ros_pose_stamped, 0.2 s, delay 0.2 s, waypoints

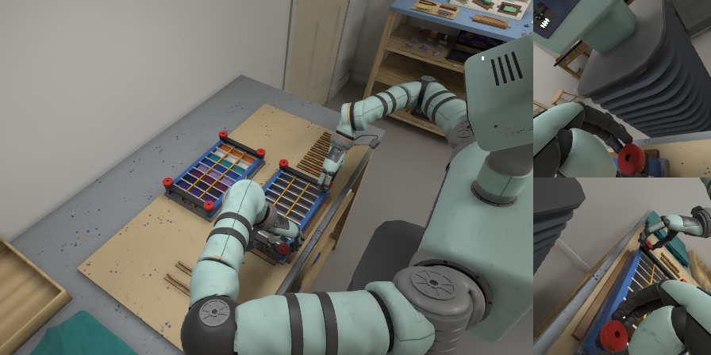R 362 -128 73, 0 -1 -100, 9 100 -1, 32, tips 12 17 104, 20 62 105, 5 62 105. L 361 130 73, 0 0 -100, 77 63 0, 33, tips 13 -16 104, 19 -62 106, 5 -62 105. Base. Camera 196 530 784, 34 -59 -73, -84 -54 5
right_pose: {position: {x: 0.3624, y: -0.1283, z: 0.0732}, orientation: {x: -0.047, y: -0.999, z: 0.003, w: 0.001}}
right_gripper: {position: 0.0323}
right_thumb: {thumb_x: 0.0124, thumb_y: 0.0171, thumb_z: 0.1045}
right_index: {index_x: 0.0201, index_y: 0.0617, index_z: 0.1050}
right_middle: {middle_x: 0.0052, middle_y: 0.0623, middle_z: 0.1052}
left_pose: {position: {x: 0.3606, y: 0.1296, z: 0.0733}, orientation: {x: 0.429, y: 0.903, z: -0.001, w: 0.000}}
left_gripper: {position: 0.0330}
left_thumb: {thumb_x: 0.0134, thumb_y: -0.0164, thumb_z: 0.1043}
left_index: {index_x: 0.0194, index_y: -0.0621, index_z: 0.1058}
left_middle: {middle_x: 0.0050, middle_y: -0.0617, middle_z: 0.1050}
base: {forward: 0.0000, left: 0.0000, turn_left: 0.000}

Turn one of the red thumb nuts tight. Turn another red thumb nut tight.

right_pose: {position: {x: 0.3624, y: -0.1283, z: 0.1232}, orientation: {x: -0.043, y: -0.999, z: 0.002, w: 0.002}}
right_gripper: {position: 0.0436}
right_thumb: {thumb_x: 0.0124, thumb_y: 0.0111, thumb_z: 0.1045}
right_index: {index_x: 0.0201, index_y: 0.0677, index_z: 0.1050}
right_middle: {middle_x: 0.0052, middle_y: 0.0673, middle_z: 0.1052}
left_pose: {position: {x: 0.3690, y: 0.1350, z: 0.1133}, orientation: {x: 0.424, y: 0.906, z: -0.001, w: 0.000}}
left_gripper: {position: 0.0433}
left_thumb: {thumb_x: 0.0124, thumb_y: -0.0114, thumb_z: 0.1044}
left_index: {index_x: 0.0204, index_y: -0.0671, index_z: 0.1048}
left_middle: {middle_x: 0.0050, middle_y: -0.0677, middle_z: 0.1050}
base: {forward: 0.0000, left: -0.0001, turn_left: 0.000}
